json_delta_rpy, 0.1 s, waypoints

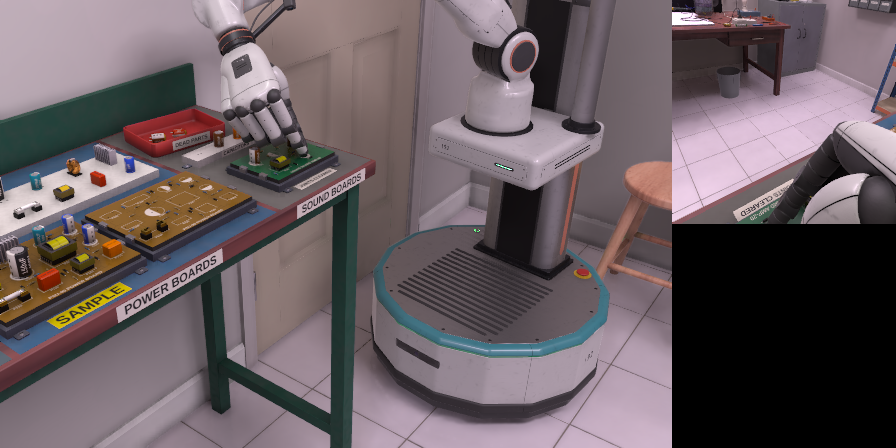R 706 -7 861, -33 35 -88, 72 69 0, 0, tips 22 58 176, 24 76 179, 9 62 96, -14 59 86, -30 57 77. Camera 1552 881 1377, -64 -60 -48, -69 72 1

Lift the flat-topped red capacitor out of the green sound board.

{"arm": {"position": {"x": 0.1, "y": -0.1, "z": -0.2}, "rotation": {"roll": 0.1, "pitch": -0.1, "yaw": -0.1}, "thumb": {"thumb_x": -0.3, "thumb_y": 2.2, "thumb_z": -0.7}, "index": {"index_x": 0.4, "index_y": -2.0, "index_z": -1.2}, "middle": {"middle_x": 0.0, "middle_y": 0.1, "middle_z": -0.2}, "ring": {"ring_x": -0.1, "ring_y": 0.2, "ring_z": 0.1}, "little": {"little_x": 0.6, "little_y": -0.2, "little_z": -0.1}}}
